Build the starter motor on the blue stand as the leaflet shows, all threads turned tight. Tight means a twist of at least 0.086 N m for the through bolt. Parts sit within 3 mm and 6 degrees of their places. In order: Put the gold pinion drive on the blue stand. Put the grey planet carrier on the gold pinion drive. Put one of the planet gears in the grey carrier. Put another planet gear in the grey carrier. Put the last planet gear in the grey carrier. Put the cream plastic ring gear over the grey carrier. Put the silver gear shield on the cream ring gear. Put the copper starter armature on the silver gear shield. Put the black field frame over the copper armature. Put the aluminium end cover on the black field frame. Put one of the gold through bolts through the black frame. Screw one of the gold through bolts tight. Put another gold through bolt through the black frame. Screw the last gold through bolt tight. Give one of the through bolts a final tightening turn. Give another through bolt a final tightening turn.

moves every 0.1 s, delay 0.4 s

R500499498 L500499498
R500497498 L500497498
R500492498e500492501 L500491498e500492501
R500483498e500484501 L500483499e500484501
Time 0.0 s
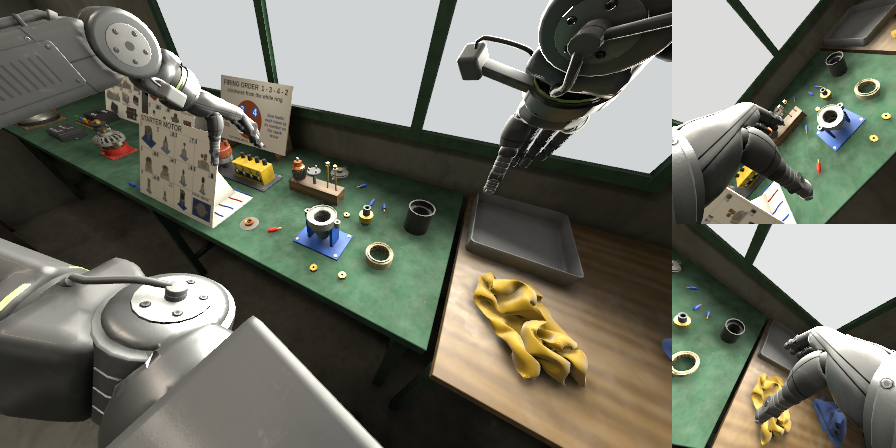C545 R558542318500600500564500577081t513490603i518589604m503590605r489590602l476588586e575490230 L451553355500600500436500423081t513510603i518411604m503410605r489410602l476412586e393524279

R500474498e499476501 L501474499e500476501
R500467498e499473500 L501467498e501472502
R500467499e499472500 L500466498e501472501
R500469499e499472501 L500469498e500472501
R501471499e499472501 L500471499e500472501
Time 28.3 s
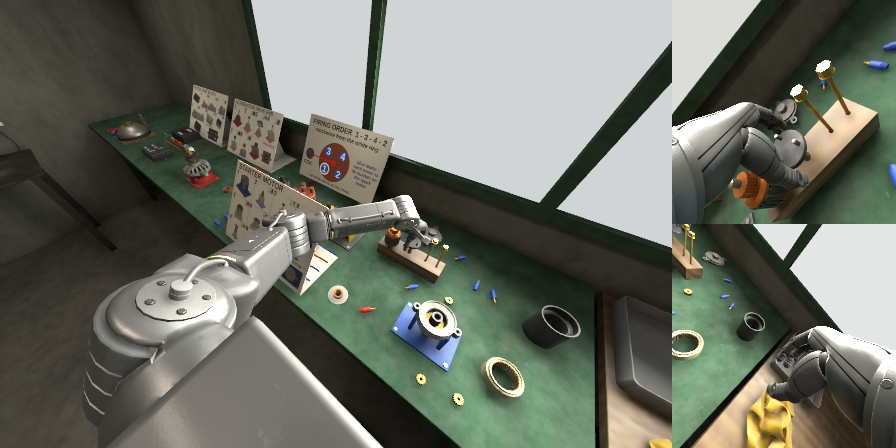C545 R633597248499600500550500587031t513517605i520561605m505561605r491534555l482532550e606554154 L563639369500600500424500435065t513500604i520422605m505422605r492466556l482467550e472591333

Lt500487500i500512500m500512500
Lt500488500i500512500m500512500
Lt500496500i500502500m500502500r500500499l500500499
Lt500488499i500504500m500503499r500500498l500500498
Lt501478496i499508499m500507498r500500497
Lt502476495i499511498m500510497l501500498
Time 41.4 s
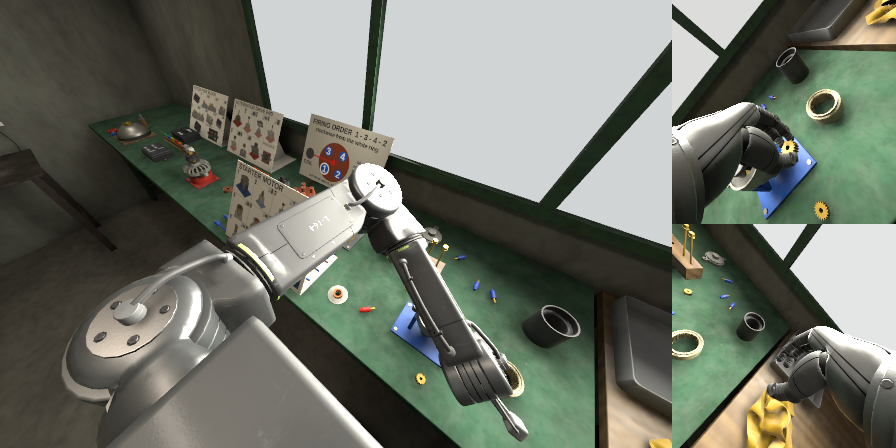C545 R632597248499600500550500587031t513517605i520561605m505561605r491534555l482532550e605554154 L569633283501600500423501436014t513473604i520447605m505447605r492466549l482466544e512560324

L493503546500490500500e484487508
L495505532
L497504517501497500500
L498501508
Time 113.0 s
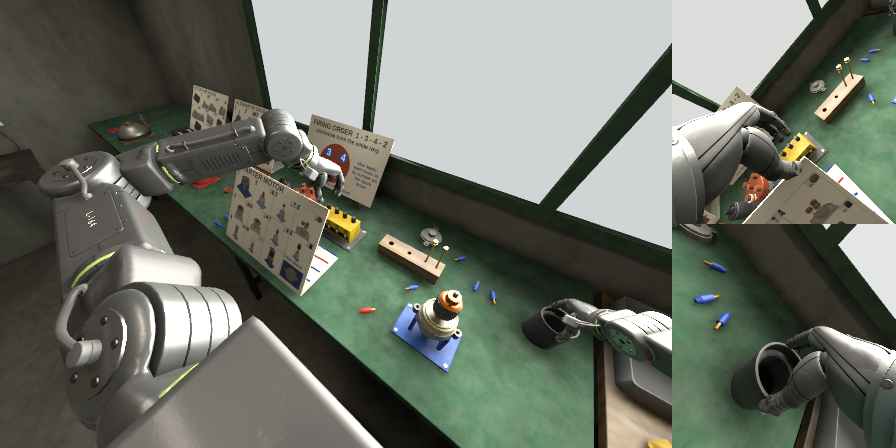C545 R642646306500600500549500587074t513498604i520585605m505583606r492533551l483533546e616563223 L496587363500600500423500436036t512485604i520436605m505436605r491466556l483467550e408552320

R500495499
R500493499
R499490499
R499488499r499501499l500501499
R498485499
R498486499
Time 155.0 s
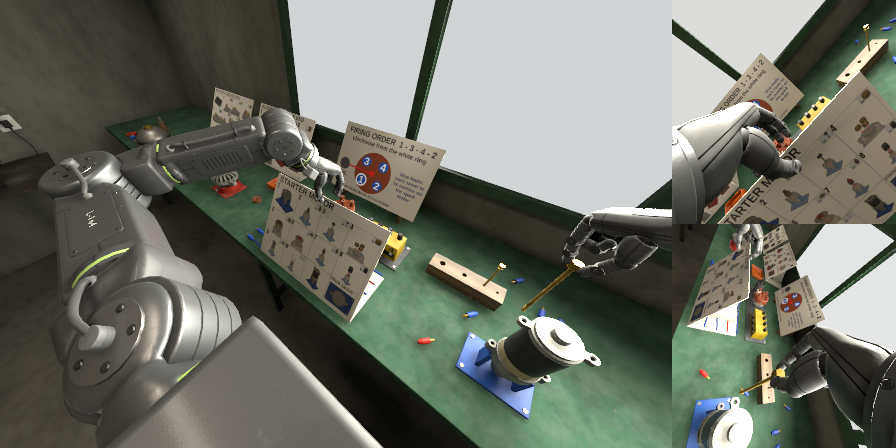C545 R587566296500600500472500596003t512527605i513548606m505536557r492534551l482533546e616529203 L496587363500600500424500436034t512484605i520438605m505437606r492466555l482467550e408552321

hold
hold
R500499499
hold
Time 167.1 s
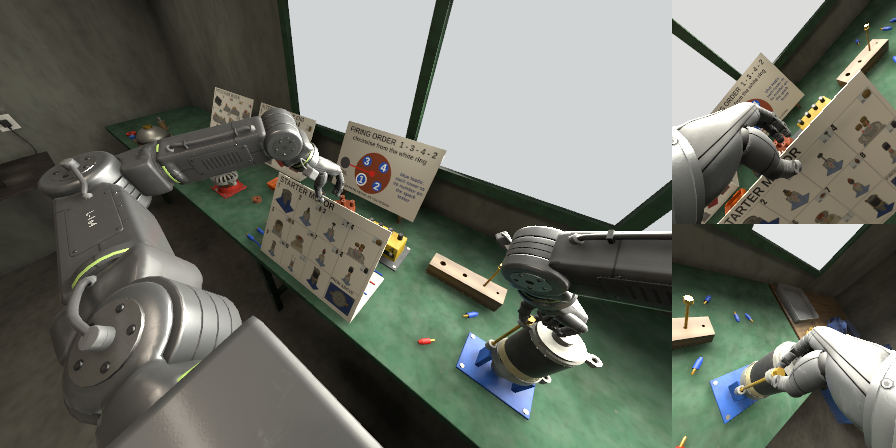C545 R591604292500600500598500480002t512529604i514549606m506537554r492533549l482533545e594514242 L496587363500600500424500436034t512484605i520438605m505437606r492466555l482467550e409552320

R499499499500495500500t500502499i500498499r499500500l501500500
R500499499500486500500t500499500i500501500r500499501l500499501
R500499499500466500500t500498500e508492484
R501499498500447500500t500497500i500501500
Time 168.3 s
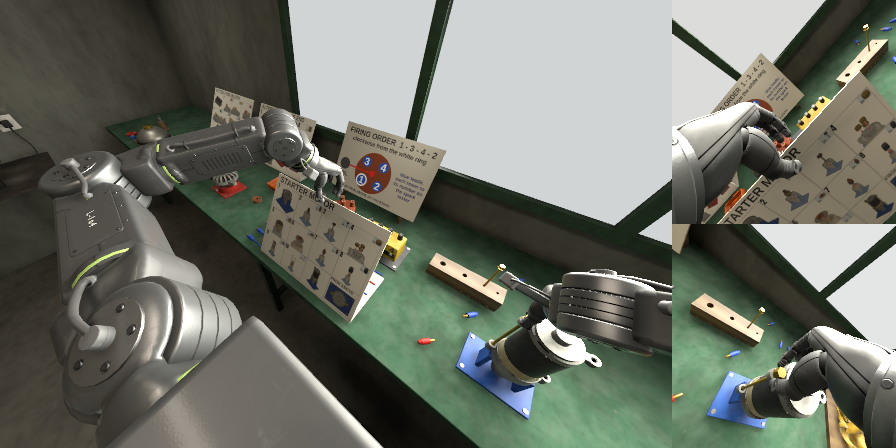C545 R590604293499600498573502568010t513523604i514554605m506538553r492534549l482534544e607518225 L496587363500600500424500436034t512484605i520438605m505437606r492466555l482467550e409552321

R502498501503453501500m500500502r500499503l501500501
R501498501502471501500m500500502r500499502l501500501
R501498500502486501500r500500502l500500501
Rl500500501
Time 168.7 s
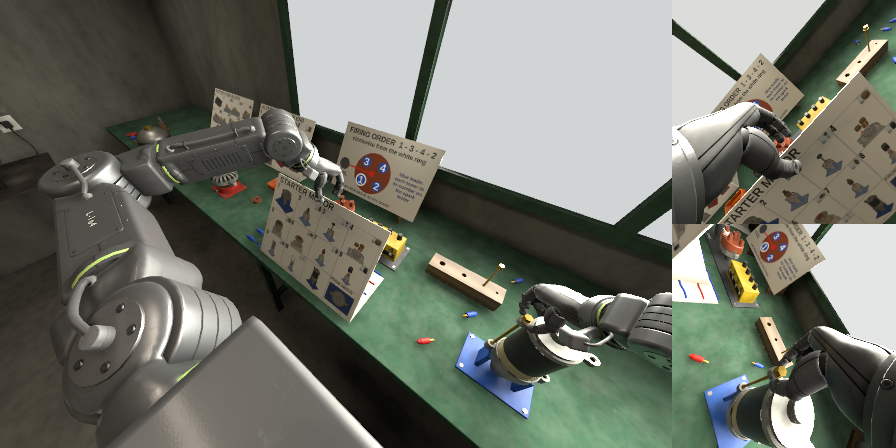C545 R590605292501600497503502600010t513523604i513556605m506536559r492534552l481533547e617531207 L496587363500600500424500436034t512484605i520438605m505437606r492466555l482467550e408552321

Rt498499501m500501501l500500501
R500500499l500500501
Rt498500501i500497500m500500501r500500501l500499502
Rt499505500i500495500
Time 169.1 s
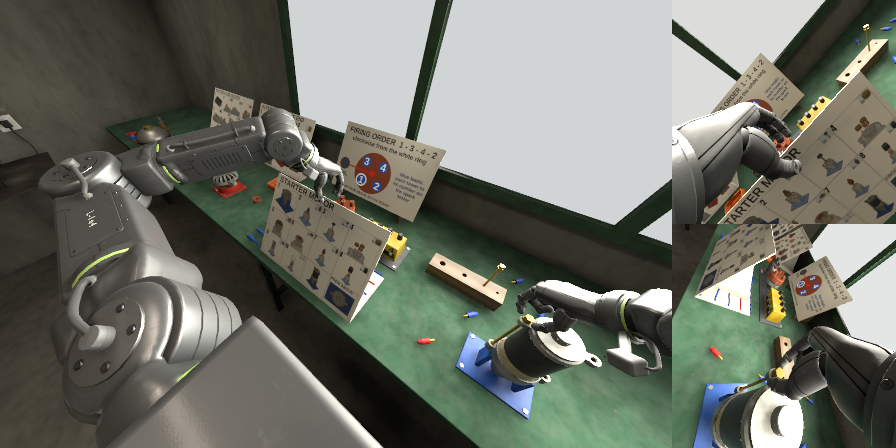C545 R590604292501600500470500595009t514524604i513556605m506536561r492533554l482533548e618534203 L496587363500600500424500436034t512484605i520438605m505437606r492466555l482467550e408552320

R501500499500501500500t499505500i500495500
R501500499500503500500t499506500i500495500
R500499499500504500500t500502499i500498499
R500500499500507500500t500507498i501494498m500500499r500500499l501501499e501502498
R500500499500512500500t501512496i502489496m500500497r500500497l501500498
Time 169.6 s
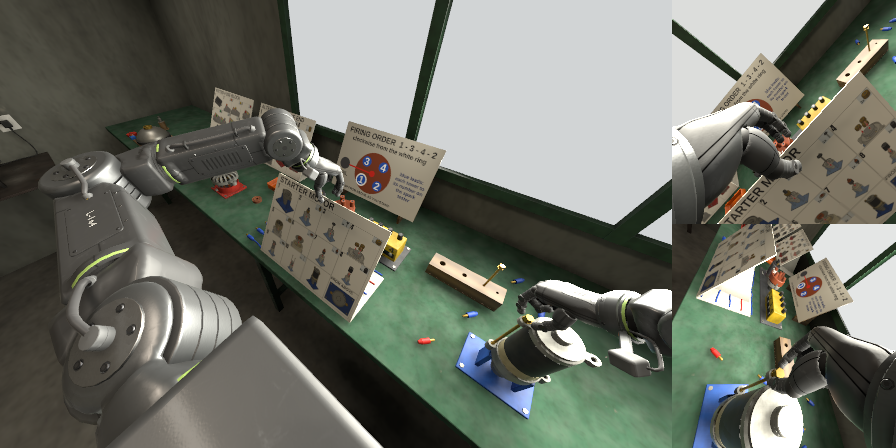C545 R590604292500600500470500595007t513526605i513554605m506536562r492533556l482533550e618534203 L496587363500600500424500436034t512484605i520438605m505437606r492466555l482467550e408552321

R499500498500527500500t501514495i502488496e503514498
R499500498500543500500t501514495i502487496m500500497l501500498
R500499499500558500500t502514495m500500497r500500498l501500498
R500499500501566499500t503512496r500500498
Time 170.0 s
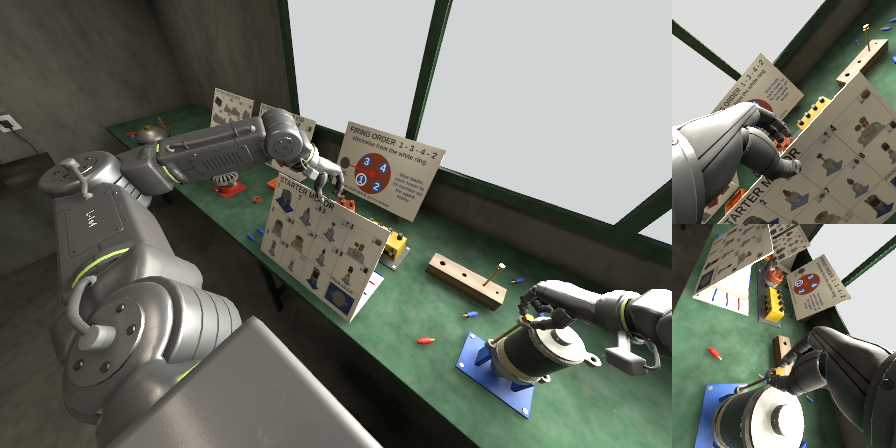C545 R590604293500600500473500596003t513528605i513551605m506536562r492533556l482533550e618534204 L496587363500600500424500436034t512484605i520438605m505437606r492466555l482467550e408552321

R500499500502571499500i502486495m500500497r500500498l500500498e492494546
R499499500502572499500e481474560
R499499500501573499500m500500497r500500498l500500498e466455571
R500499499500573498500e453446574
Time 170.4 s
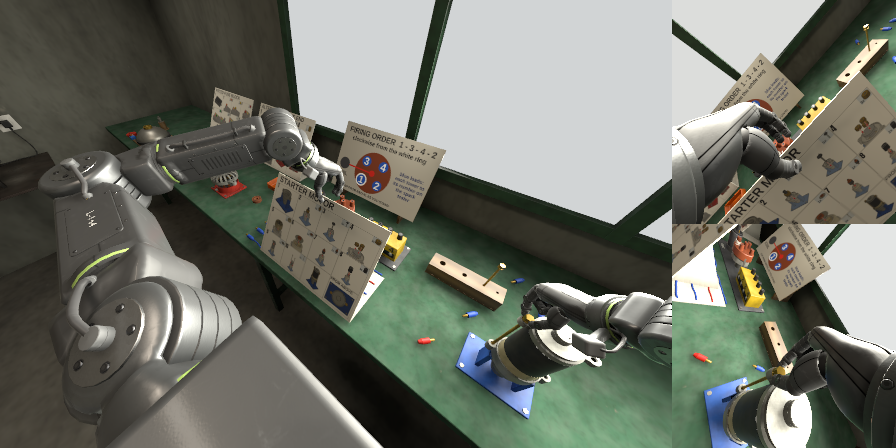C545 R590604292500600498512502599001t512530604i513551606m506537558r492533553l483533548e618537204 L496586363500600500424500436034t512484605i520438605m505437606r492466555l482467550e408552321

R500499499499573498500t502513495r500500498l500500498e442446571
R500498498499573498500m500501499l500501499e435453565
R500498498499557498500e446467548
R500498498499536498500m500501499r499501499l500501499
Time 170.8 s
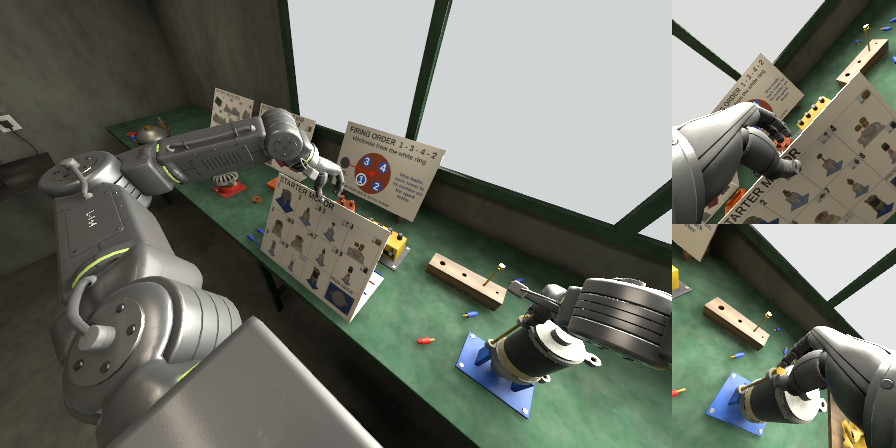C545 R590604293498600500578502562001t512529604i513550605m506537555r492533551l483533546e614532220 L496587363500600500424500436034t512484605i520438605m505437606r492466555l482467550e408552321

hold
hold
R500498498500501500500
Rt503514495r500501499l500501499
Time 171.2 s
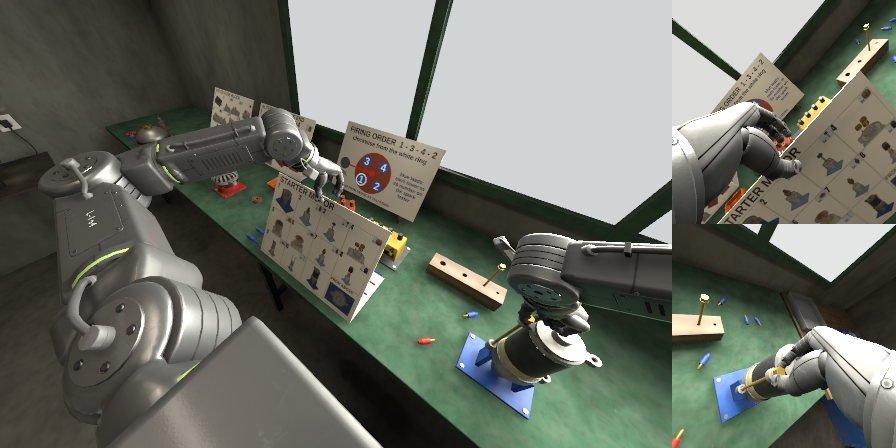C545 R591604292499600500599501489002t512530604i513550605m506537553r492533549l482534544e597516240 L496587363500600500424500436034t512484605i520438605m505437606r492466555l482467550e409552320

R500499499500499500500t502509497i502492497l500501500
R500499499500495500500t500502499i500498499r500500501l500500501
R500499499500486500500t500499500i500501500r500499501l500499500
R500499499500466500500t500499500l500499500e508492483
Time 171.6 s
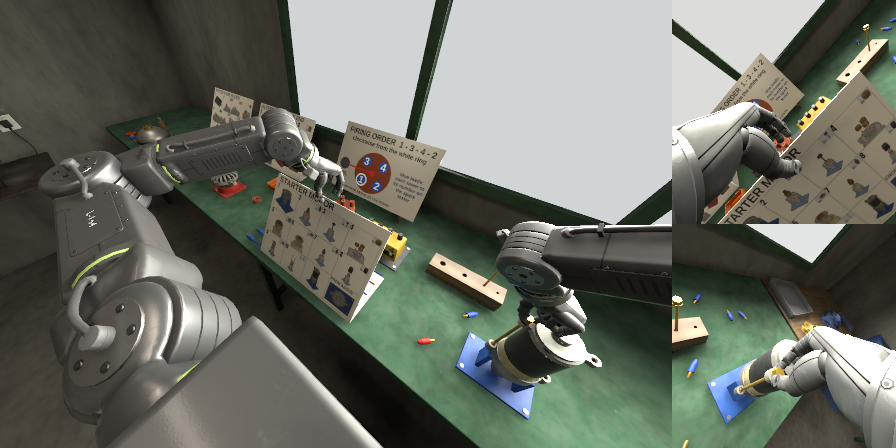C545 R590604292500600500597500475002t513529604i513550605m506538553r491534548l482534543e593515243 L496587363500600500424500436034t512484605i520438605m505437606r492466555l482467550e408552320

R501499498500447500500t500498500i500502500
R500500498500434501500t500498500i500502500e530499456
R499500497500428501500t500497500i500503500e548520442
R499500497500427501500e558542430
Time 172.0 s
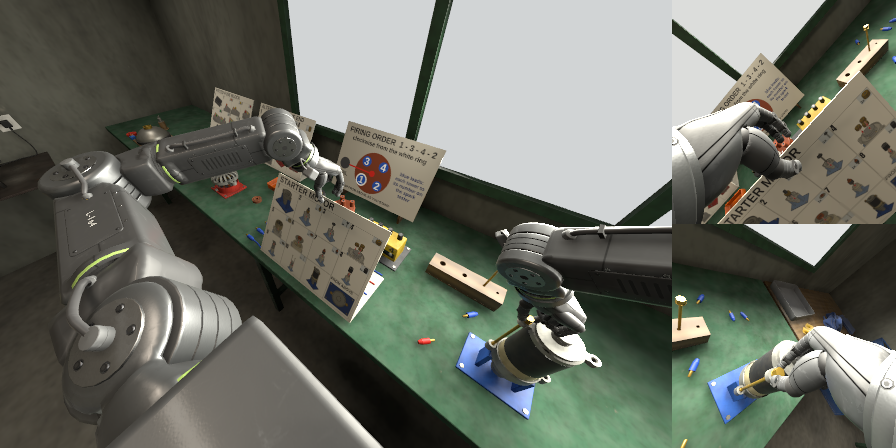C545 R590604292500600500598500480004t513528604i513551605m506538553r492534548l482534544e593515243 L496587363500600500424500436034t512484605i520438605m505437606r492466555l482467550e408552320

R500500498501426501500m500499502r500500501l501500501e557558424
R502499498502426500500m500499505r500500502l501499503e544557427
R502499497502428500500r500501504e528543440
R502499497502433500500i499500500m499500505r500500503l500499505
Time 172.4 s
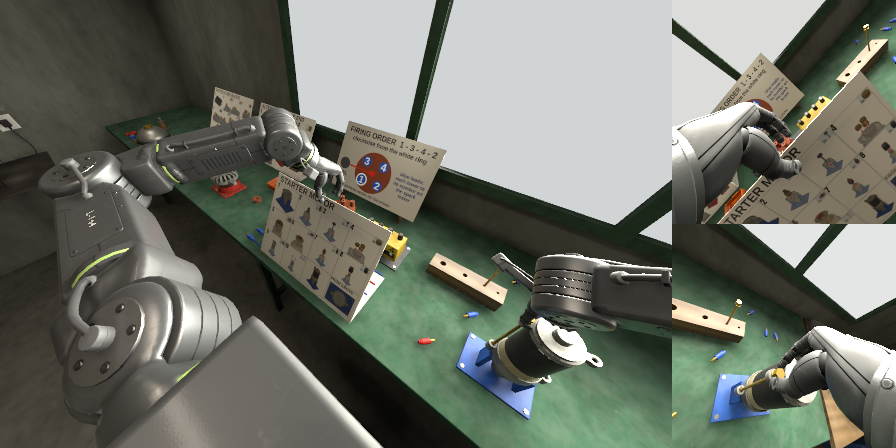C545 R591604292500600499590501543008t513525604i513553605m506538553r492534548l482534543e601514231 L496586363500600500424500436034t512484605i520438605m505437606r492466555l482467550e409552320

R501499499502439501500r500499503e507515478
R502498501502453501500m500501503r500499502
R501498502503471501500m500500502r500500502
R501499500m500500502
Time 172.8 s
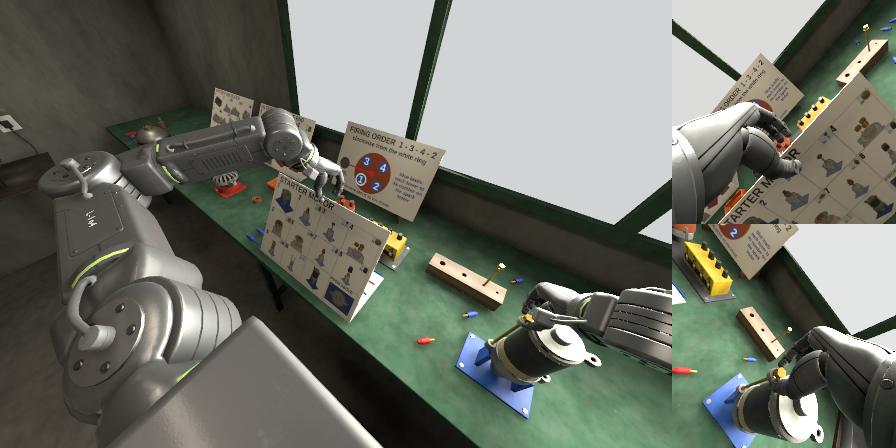C545 R590604292500600498530502595009t513524604i513555605m506537557r492534550l482533546e616530209 L496587363500600500424500436034t512484605i520438605m505437606r492466555l482467550e408552321

R501499499501495501500t498499500
Rt498498500r500500501
hold
hold
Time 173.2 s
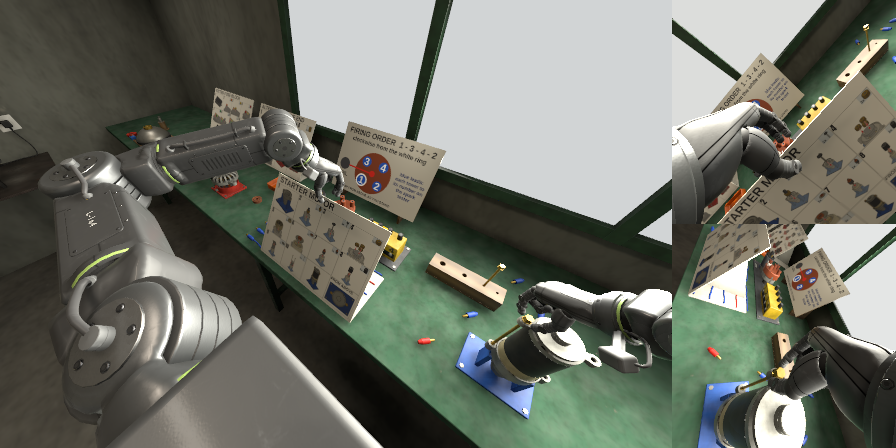C545 R590604292501600499473501596009t514525604i512555605m505537560r492533554l482532549e618534204 L496587363500600500424500436034t512484605i520438605m505437606r492466555l482467550e408552321

Rt497497501
Rt498500501i500497500m500500501l500500501
R500500498500501500500t499503501i501494500
Rt499504500
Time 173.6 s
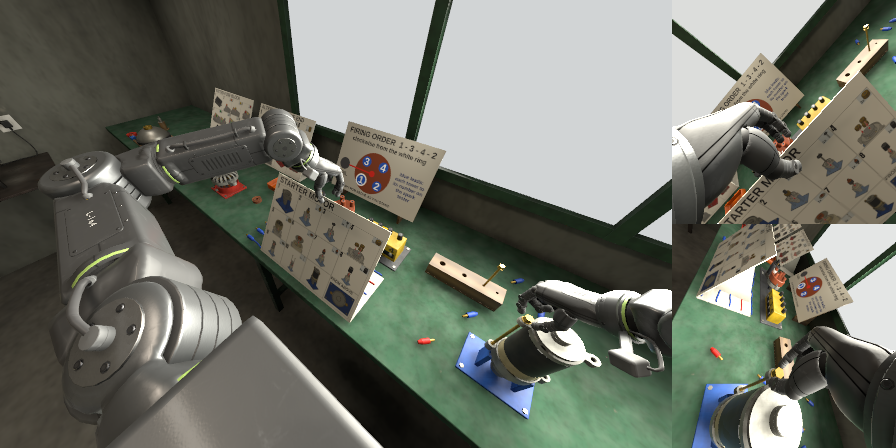C545 R590604293500600500469500595008t514525604i512555605m505537561r492533555l482533549e618535203 L496587363500600500424500436034t512484605i520438605m505437606r492466555l482467550e408552321

R500501498500503500500t500505500i501494500
R500500499500504500500t500504499i501496499
R500500498500507500500t500507497i501492497m500500498r500501498l501501498e501504498
R500500498500512500500t501509497i502490496m500500497r500500497
R499500498500527500500t501511497i501488496e503515498
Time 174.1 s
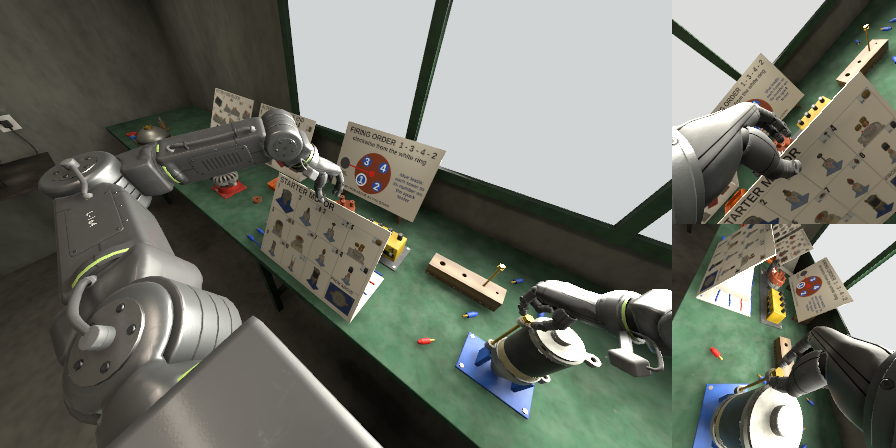C545 R591604292500600500470500595004t513527605i513551606m505537562r492533555l482533550e618535203 L496587363500600500424500436034t512484605i520438605m505437606r492466555l482467550e408552321

R499500498500543500500m500500497r500500498l500500498
R500499499501558500500t502511497i502487496m500500497r500500498
R500499499501566499500t503512496i503485494r500500498l500500498
R500499500502571499500m500500497r500500498l500500498e492494547
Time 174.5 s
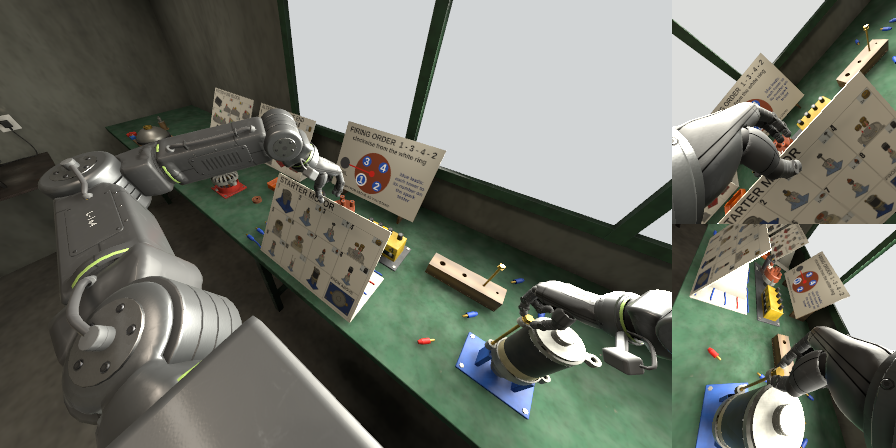C545 R591604292500600500477500597002t513529604i514550605m505537561r492534553l482533549e618535203 L496587363500600500424500436034t512484605i520438605m505437606r492466555l482467550e408552320

R499499500501572499500r500500498e481474562
R499499500501573499500i501485495m500500498r500500498l500501498e467456571
R500499499500573498500t502513496m500500498r500501498e454446574
R500499499499573498500e443446571
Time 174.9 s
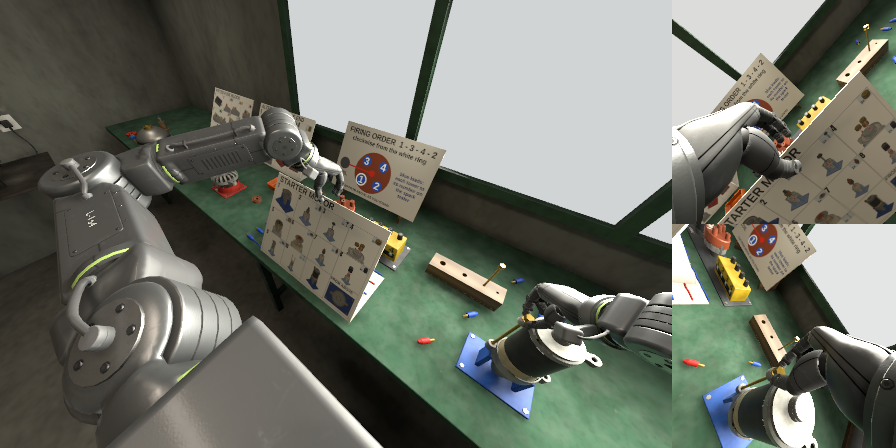C545 R590604292499600498530502595001t512530604i514551606m505537557r492534551l482533547e619539206 L496586363500600500424500436034t512484605i520438605m505437606r492466555l482467550e408552321

R500498498499573498500e439454564
R500498498500557498500t503513496m500501499r500501499l500501499e450469547
R500498498500536498500
hold
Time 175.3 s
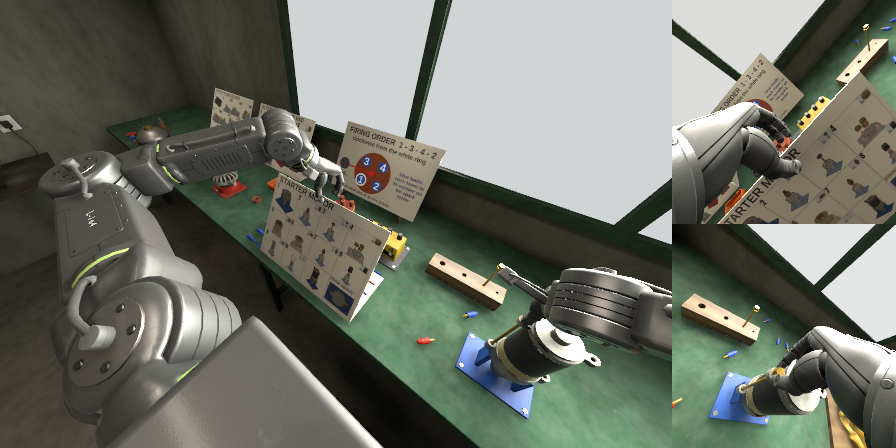C545 R590604293498600500589502545001t512529604i513550606m505537555r492534549l482534544e611528226 L496587363500600500424500436034t512484605i520438605m505437606r492466555l482467550e408552321

hold
Rt503514495r499501499
hold
hold
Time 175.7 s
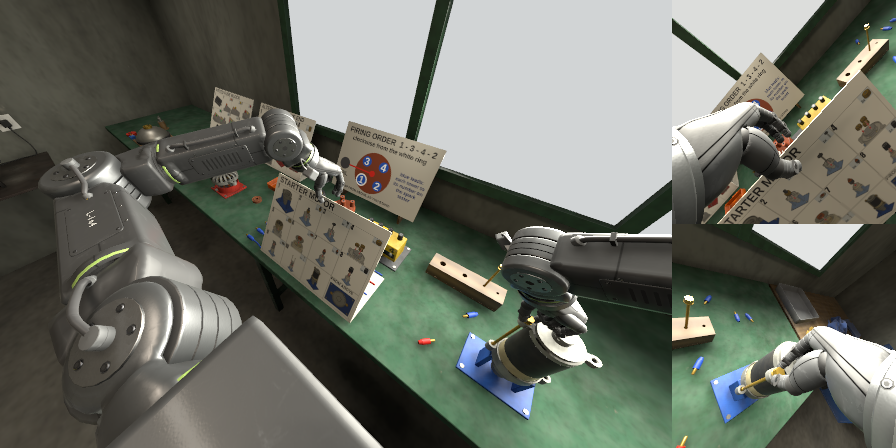C545 R591604292500600501598500480002t512529605i513550606m505538553r492535547l482535543e596517242 L496587363500600500424500436034t512484605i520438605m505437606r492466555l482467550e409552320

hold
hold
hold
R500499498500496500500t501509497i502491497e497496499
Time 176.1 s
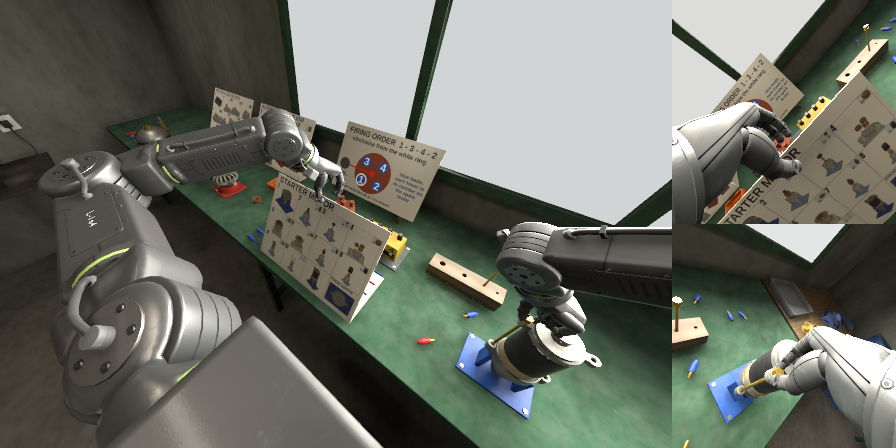C545 R590604292500600500597500475002t513529605i513550606m505538553r491536547l482535543e594516243 L496587363500600500424500436034t512484605i520438605m505437606r492466555l482467550e408552320

R500499498500489500500t500502499i500498499e496492497
R500499498500470500500t500499500i500501500
R501499499500451500500t500499500i500501500e511487474
R500499498500436501500t500498500i500502500e526496460
R499499497500429501500t500498500i500502500e544516444
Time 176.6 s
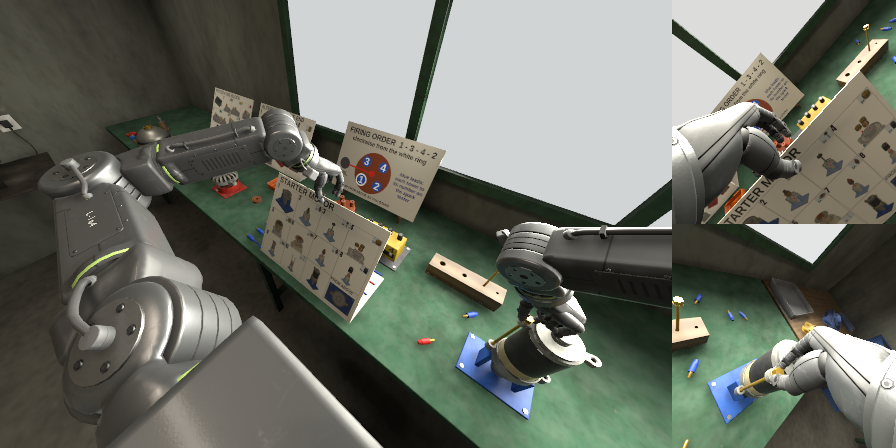C545 R590604292500600500597500477002t513529605i513550606m505538553r491536547l481535543e594516243 L496587363500600500424500436034t512484605i520438605m505437606r492466555l482467550e408552320

R499499497500426501500t499495500i499504500m500500502r500500501l500500501e557539432
R499500498501426500500t499497500m500499505r500498505l501498503e558556425
R502499498501426500500m500499504r500499504l500499503e547559427
R502500498502427500500m500498504r501498504l501498505
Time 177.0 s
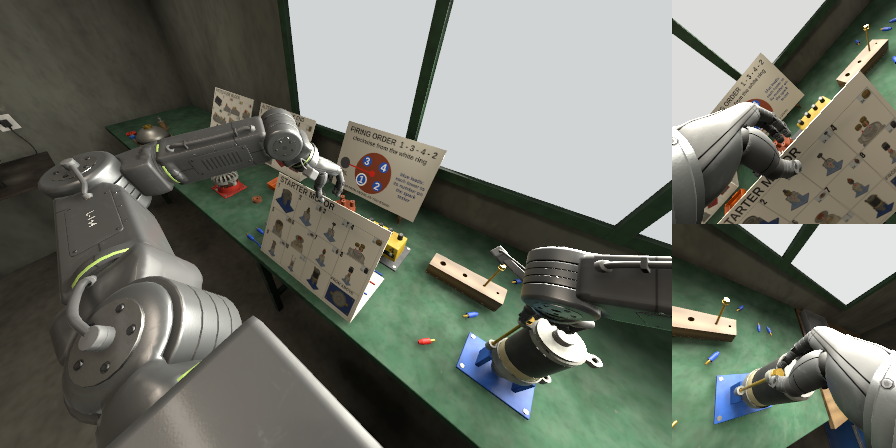C545 R591604292500600499596500529006t514526605i513552606m505538553r491536547l481535543e597512236 L496587363500600500424500436034t512484605i520438605m505437606r492466555l482467550e409552320

R502499498502432500500m500499503r500500504
R502499499502439501500m500499503e506508475
R501498500503450501500r500501503e505513486
R501497501503467501500m500500502r500500502l500500501
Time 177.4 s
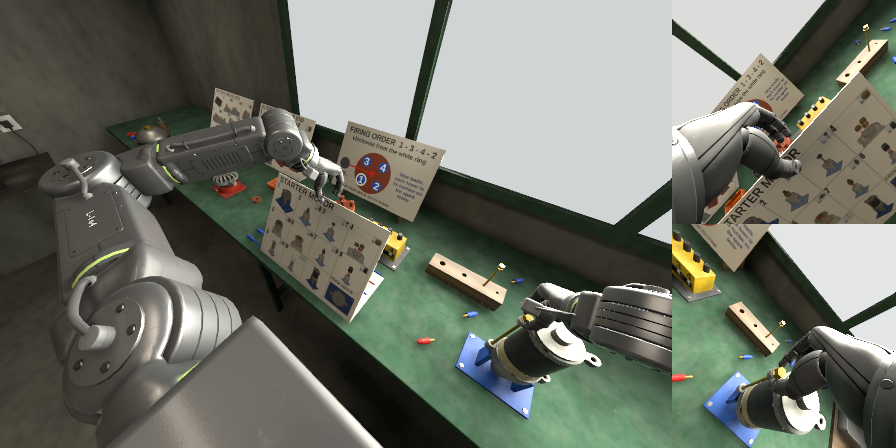C545 R590604292500600497544503590011t513523605i512556606m506537557r491534550l482534546e613526215 L496587363500600500423500436034t512484605i520438605m505437606r492466555l482467550e408552321

Ri500499499
hold
R501500498500498501500t497500500m500501501
hold
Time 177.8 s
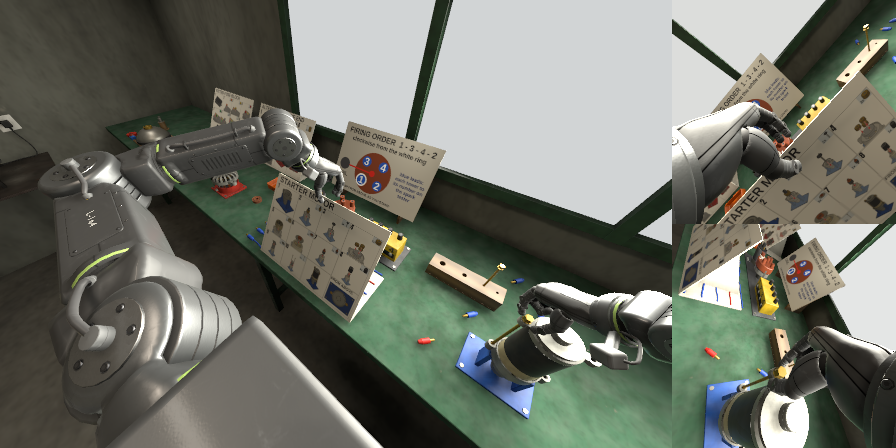C545 R590604292501600499479502598010t515523605i512556606m506535560r492534554l482533549e617531205 L496587363500600500424500436034t512484605i520438605m505437606r492466555l482467550e409552321

hold
Rt497498499
hold
Rt498502500i500498500
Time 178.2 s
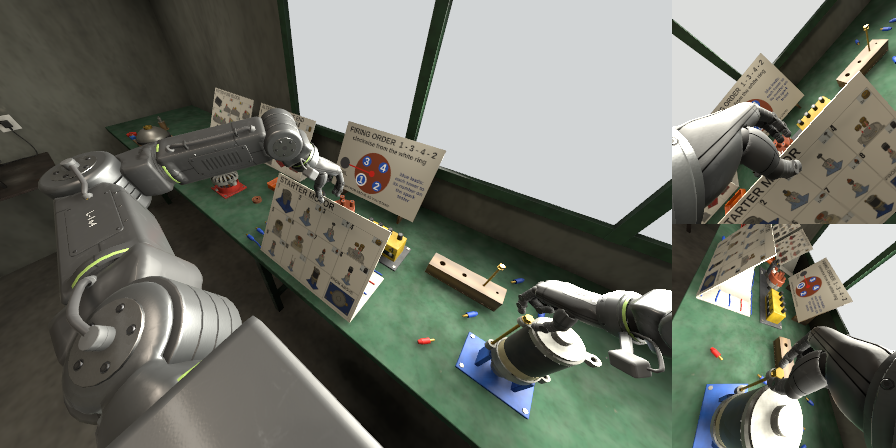C545 R590604292500600500470500595008t514525605i513555605m506536562r492534555l482533550e618534203 L496587363500600500424500436034t512484605i520438605m505437606r492466555l482467550e408552321

R500500499500501500500t499502501i500496500
Rt500502501e501504500
R500500499500503500500t500503500i500496500e502507499
R500500498500504500500t500504500i500496500e502508498
R500500498500507500500t500502499i500498499
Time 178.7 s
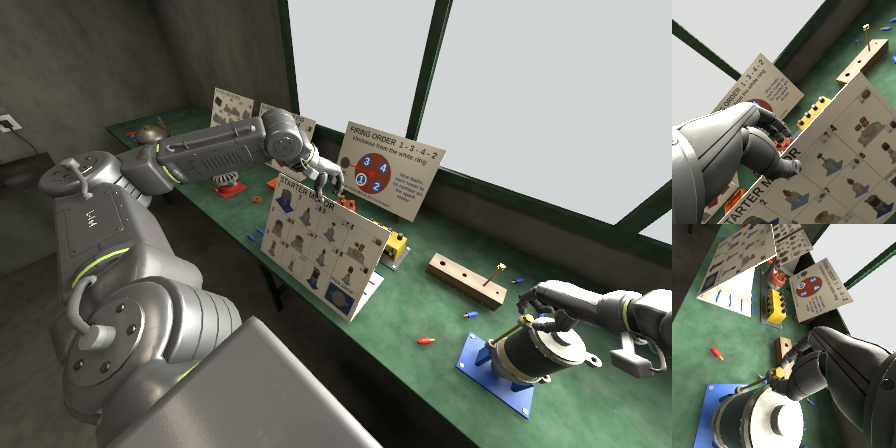C545 R590604292500600500469500595008t513526603i513555605m506536562r492534555l482533550e618534203 L496587363500600500424500436034t512484605i520438605m505437606r492466555l482467550e408552321

R500500498500513500500t501506498i501493498m500500499r500500499l500500499
R499500498500528500500t501511496i502488495m500500497r500500497l501500498e501506501
R499500498500544500500t501511496i502487495
R500499499501559499500i502487495m500500497l501500498
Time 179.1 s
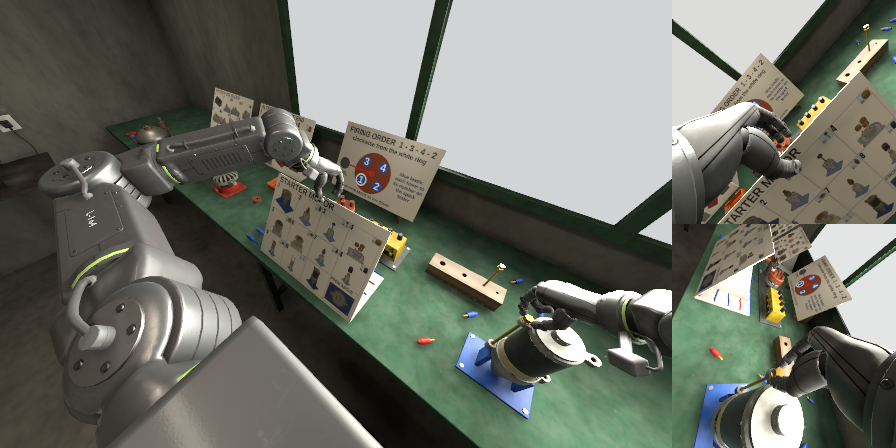C545 R590604292500600500472500596003t513528604i513552606m506536562r492534555l482533550e618536203 L496587363500600500424500436034t512484605i520438605m505437606r492466555l482467550e408552320

R500499499501567499500t502510497m500500497r500500498l501500498e496502534
R500498500502572499500i502487496r500500498e490490549
R499498500502573499500m500500497r500500498l500500498e478471563
R500499499501573499500e464454571
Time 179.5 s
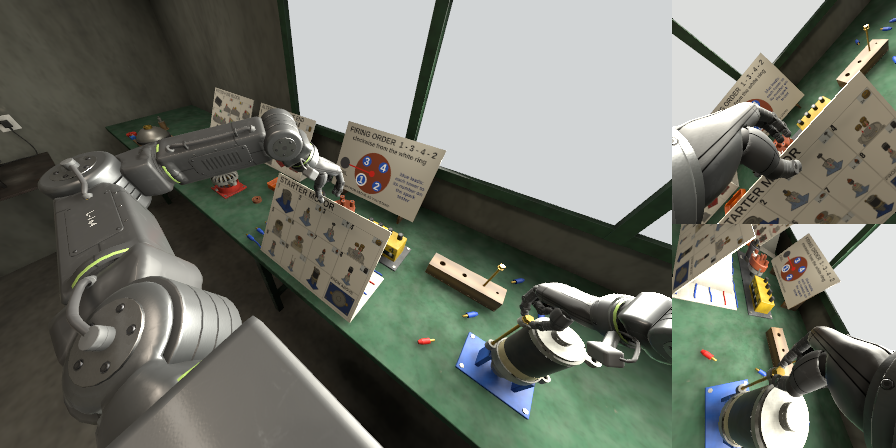C545 R590604292500600498496502600001t512530603i513551605m506537560r492534553l482533548e618537203 L496587363500600500424500436034t512484605i520438605m505437606r492466555l482467550e408552320

R500499499500573498500t502511496m500500497r500500498l500500498e450445574
R500499498499573498500e440446571
R500498498499572498500e435454564
R500498498499555498500m500501499r500501498l500501499e447469546
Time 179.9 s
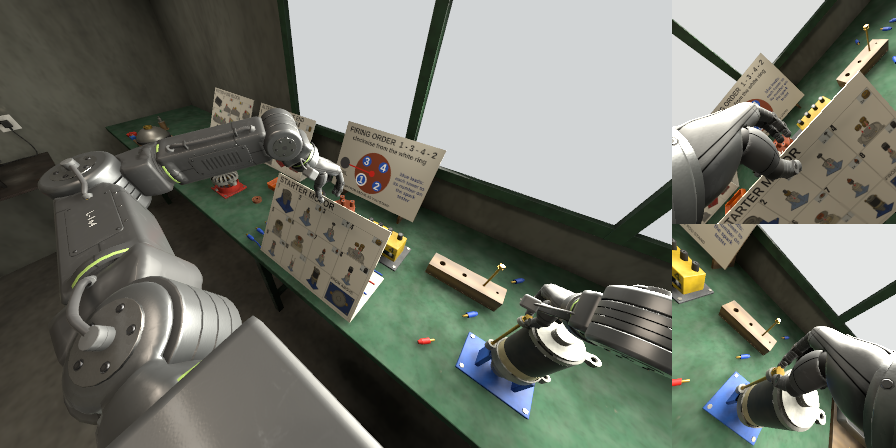C545 R590604292498600499566502575001t512530604i513551605m506537557r492534551l483533546e616535215 L496587363500600500424500436034t512484605i520438605m505437606r492466555l482467550e408552321

R500498498500533498500
R500498498500514499500
hold
hold
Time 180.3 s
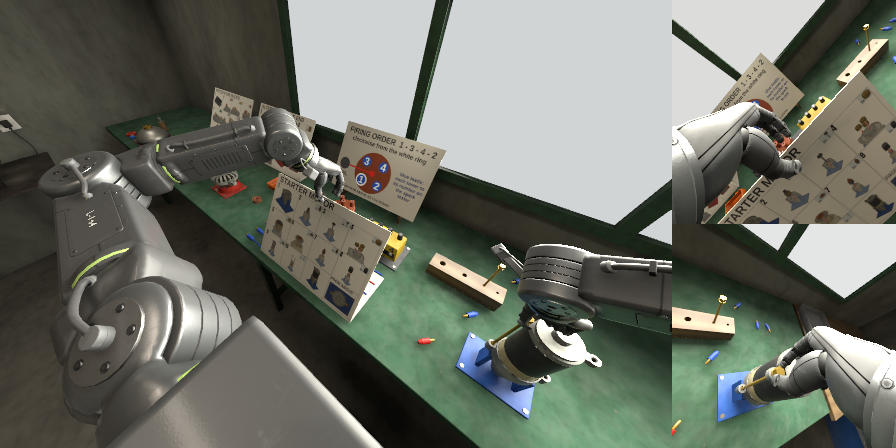C545 R590604292499600500600501504001t512530604i513551605m506537554r492534549l482533544e600518237 L496587363500600500424500436034t512484605i520438605m505437606r492466555l482467550e409552320

hold
R500499498500496500500t501507498i501493498r500501500
R500499498500489500500t500501500i500499500r500501500
R501499498500470500500t500499500i500501500r500499500
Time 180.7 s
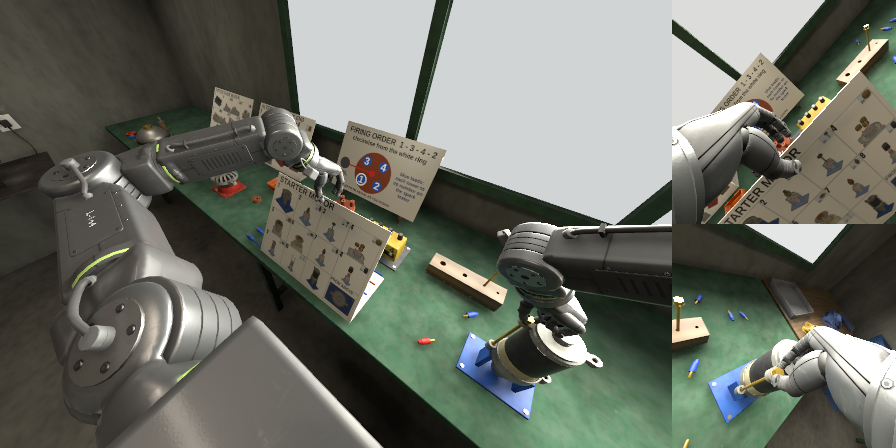C545 R590604292500600500597500476002t512530604i513550605m506538553r492535548l482534544e592514243 L496587363500600500424500436034t512484605i520438605m505437606r492466555l482467550e409552320

R501499498500451500500t500499500i500501500r500499500e513490474
R500499498500436500500t500498500i500502500e531501459
R499500498500429501500t500498500i500502500e549521443
R499500498500426501500e561544430
